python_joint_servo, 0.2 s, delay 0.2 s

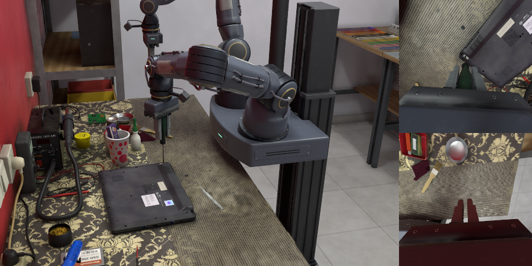R joints 0 3 -23 111 -20 59 -13, 341 -378 233, 0 0 -100, 0 -100 0, 8. L joints 27 57 65 117 -71 75 -154, 377 87 128, 0 -1 -100, 79 61 0, 26. Torso joints 498. Base. Camera 588 1452 747, -22 -89 -41, -97 23 1
right.servo_j([-0.004, 0.054, -0.398, 1.945, -0.349, 1.037, -0.234])
right.gripper.move(0.008)
left.servo_j([0.463, 0.987, 1.142, 2.046, -1.247, 1.310, -2.693])
left.gripper.move(0.026)
torso.move(0.498)
base.move(0.000, 0.000, 0.000)

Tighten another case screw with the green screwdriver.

right.servo_j([-0.004, 0.052, -0.398, 1.945, -0.349, 1.038, -0.235])
right.gripper.move(0.009)
left.servo_j([0.454, 0.982, 1.146, 2.041, -1.241, 1.323, -2.583])
left.gripper.move(0.000)
